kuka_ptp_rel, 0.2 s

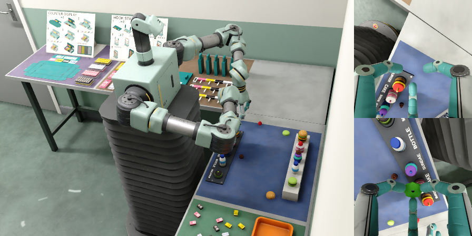R joints 78 2 -94 108 -138 108 128, 350 75 89, 0 0 -100, -55 83 0, 33, tips 0 -25 133, 22 12 132, -20 12 133. L joints 78 62 -100 133 -137 95 104, 341 276 69, 0 0 -100, 50 86 0, 46, tips 0 31 133, 27 -15 133, -27 -16 133. Torso joints 391. Base. Camera 732 -1162 1262, -36 69 -62, 92 37 -11

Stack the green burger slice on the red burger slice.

R: PTP_REL {A1 -0.64, A2 -6.56, A3 0.62, A4 -7.25, A5 -0.30, A6 0.94, A7 2.60}
R: GRIP(18.3)
L: PTP_REL {A1 0.69, A2 5.05, A3 -0.69, A4 -1.76, A5 1.79, A6 -2.15, A7 -5.84}
L: GRIP(45.8)
